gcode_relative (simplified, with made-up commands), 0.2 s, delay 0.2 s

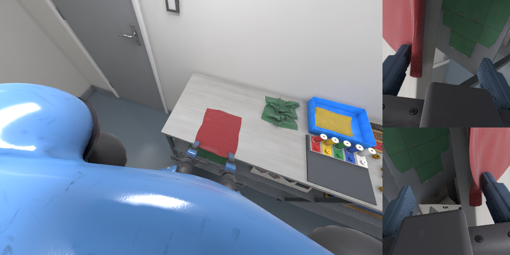R 337 -112 796, 73 0 -68, 68 0 73, 93. L 336 94 796, 73 0 -69, -69 0 -73, 94. Base. Camera 89 23 1565, 44 17 -88, 36 -93 0

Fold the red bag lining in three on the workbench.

T1 G91 G1 X17.1 Y0.0 Z11.4 A0.0 B0.3 C0.0 S54.9
T2 G91 G1 X16.5 Y0.0 Z11.4 A0.1 B0.3 C-0.1 S48.7
